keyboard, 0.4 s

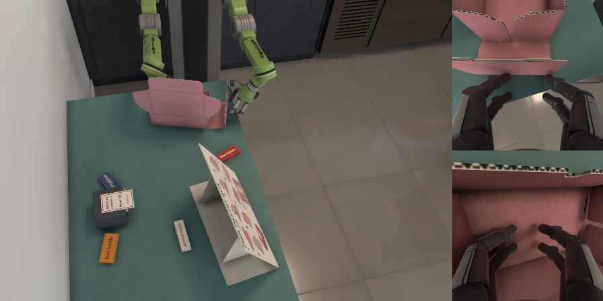R -168 1403 1265, 29 95 -4, 95 -30 -10, 35, tips 19 -25 147, 18 26 146, -18 26 146, -18 -27 147. L 92 1388 1279, -46 89 3, 9 1 100, 54, tips 19 35 146, 18 -35 147, -18 -35 147, -18 35 146. Base. Camera 1428, 3 80 60, 100 -4 0

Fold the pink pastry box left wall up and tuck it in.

R> z12 ring 0 1 0 L> a7 r15 w1 k19 e32 j7
